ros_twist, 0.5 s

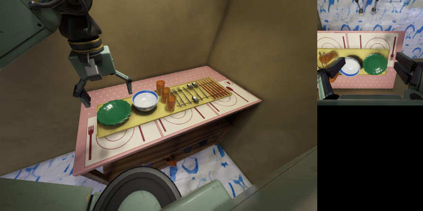R 533 18 297, 0 0 -100, 0 100 0, 120. Base. Head -22 46. Camera 230 -31 534, 64 -26 -72, -38 -92 0

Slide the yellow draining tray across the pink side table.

twist: {linear: {x: 0.000, y: 0.000, z: 0.000}, angular: {x: 0.00, y: 0.00, z: 0.00}}
gripper: {position: 0.120}
cmd_vel: {linear: {x: -0.007, y: -0.071}, angular: {z: 0.085}}
head: {pan: 0.00, tilt: 0.00}
